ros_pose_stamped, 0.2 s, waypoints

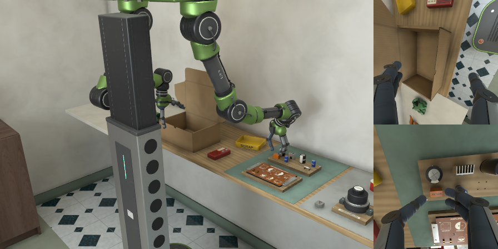R 546 -238 885, 0 0 -100, 2 -100 0, 36, tips 0 -27 146, 12 26 147, -12 26 147. L 264 229 1023, 49 3 -87, -87 -4 -50, 126, tips 0 75 145, 12 -74 147, -12 -74 147. Base. Camera -881 -1315 1721, 58 73 -36, 77 -64 -5
right_pose: {position: {x: 0.5458, y: -0.2375, z: 0.8854}, orientation: {x: -1.000, y: -0.010, z: 0.000, w: 0.001}}
right_gripper: {position: 0.0358}
right_thumb: {thumb_x: 0.0000, thumb_y: -0.0272, thumb_z: 0.1457}
right_index: {index_x: 0.0115, index_y: 0.0257, index_z: 0.1466}
right_middle: {middle_x: -0.0115, middle_y: 0.0257, middle_z: 0.1466}
left_pose: {position: {x: 0.2643, y: 0.2289, z: 1.0227}, orientation: {x: -0.700, y: 0.667, z: -0.176, w: 0.186}}
left_gripper: {position: 0.1261}
left_thumb: {thumb_x: 0.0000, thumb_y: 0.0752, thumb_z: 0.1454}
left_index: {index_x: 0.0115, index_y: -0.0741, index_z: 0.1465}
left_middle: {middle_x: -0.0115, middle_y: -0.0741, middle_z: 0.1465}
base: {forward: 0.0000, left: 0.0000, turn_left: 0.000}

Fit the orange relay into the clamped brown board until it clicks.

right_pose: {position: {x: 0.5455, y: -0.2376, z: 0.8841}, orientation: {x: -1.000, y: -0.009, z: 0.000, w: 0.001}}
right_thumb: {thumb_x: 0.0000, thumb_y: -0.0275, thumb_z: 0.1458}
right_index: {index_x: 0.0115, index_y: 0.0260, index_z: 0.1467}
right_middle: {middle_x: -0.0115, middle_y: 0.0260, middle_z: 0.1467}
left_pose: {position: {x: 0.2641, y: 0.2289, z: 1.0228}, orientation: {x: -0.700, y: 0.667, z: -0.176, w: 0.186}}
